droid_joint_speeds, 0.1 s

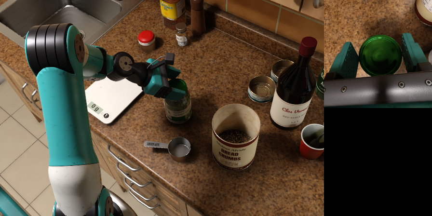R joints -40 33 121 50 10 -116, 664 2 154, 58 -51 -64, -66 -75 0, 70. Torso joints 748. Camera 205 -461 986, 37 44 -82, 64 -76 -12

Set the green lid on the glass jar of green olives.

[0.01, 0.03, 0.01, -0.01, -0.03, 0.02, 0.36, -0.001]
